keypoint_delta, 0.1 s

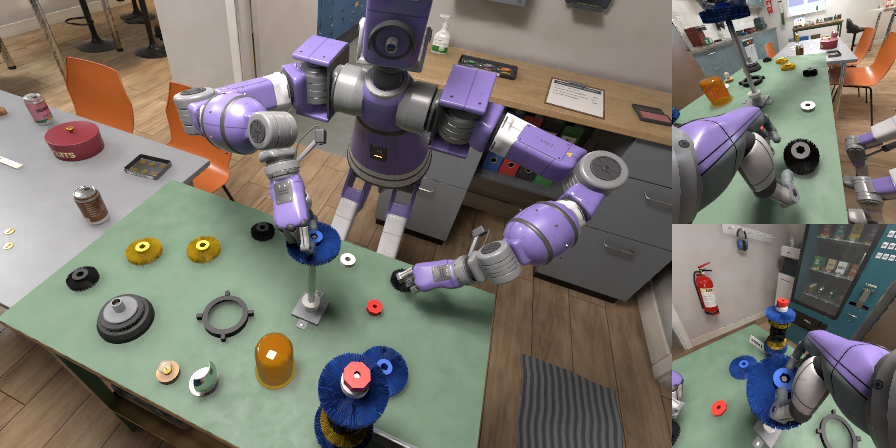R -3 530 487, 39 92 -1, -4 0 -100, 17, tips 17 24 107, 17 67 108, 6 45 63, -10 43 56. L 258 725 554, -5 92 40, 99 0 13, 29, tips 16 -16 107, 16 -78 108, 6 -43 74, -10 -40 66. Base. Camera 776, 5 70 71, 100 -8 0

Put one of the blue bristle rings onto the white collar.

R500503500499500485500499515t500507497i502489495m500500500r500499501 L500500500505500501496500499t500501500i500501500m500499499r500500500 B500500500
